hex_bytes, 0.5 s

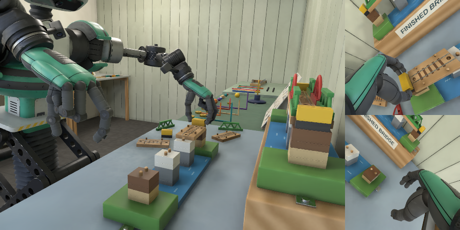R -154 127 404, 1 100 -1, 98 -1 -22, 65, tips 16 6 124, 24 87 125, 6 86 125, -10 41 65, -21 39 60. L 95 209 822, 1 100 -2, -91 1 41, 46, tips 15 -16 124, 24 -77 125, 6 -77 126, -10 -43 56, -22 -42 51. Base. Camera 331, 1 23 97, 100 -2 0

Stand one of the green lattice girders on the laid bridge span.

80080080080080080052780080080080080080080080080080080080080080080074E87B6CB7FC7F48468317FE7C280180182580080182780080383188C80881A86F800800800
